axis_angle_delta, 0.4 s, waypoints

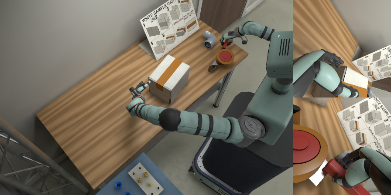R 413 -442 77, 2 -4 -100, 95 32 1, 16, tips 13 24 104, 18 53 105, 4 52 105. L 601 174 237, 0 -100 0, -64 0 77, 66, tips 13 0 105, 18 -79 105, 4 -78 105. Base. Camera 118 763 1419, 31 -38 -87, -81 -58 -4

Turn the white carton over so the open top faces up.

right position: -0.4 -1.0 -2.5; rotation: 0.89 0.33 -0.32 7.9; gripper: 0.1; thumb: 0.1 2.6 -1.1; index: -0.1 -1.6 -0.7; middle: 0.0 -0.8 -0.3
left position: 0.0 0.0 0.0; gripper: 6.6; thumb: 0.0 0.0 0.0; index: 0.0 0.0 0.0; middle: 0.0 0.0 0.0
